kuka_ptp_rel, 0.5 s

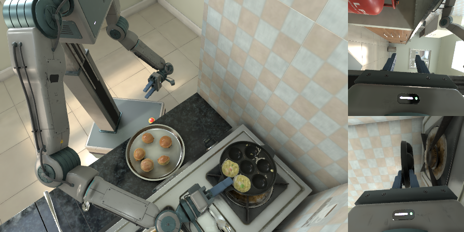R joints 7 49 70 143 -55 -8, 626 -528 1035, 77 64 0, 0 0 -100, 18. L joints -3 -4 47 -109 106 -48, 219 3 678, -41 -91 3, 1 3 100, 52. Torso joints 855. Camera 517 -694 1728, -10 47 -87, 99 13 -4

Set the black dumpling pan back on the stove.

R: PTP_REL {A1 -0.41, A2 0.14, A3 0.56, A4 0.58, A5 0.38, A6 -0.04}
R: GRIP(0.0)
L: PTP_REL {A1 -0.32, A2 0.02, A3 0.51, A4 0.05, A5 0.09, A6 0.18}
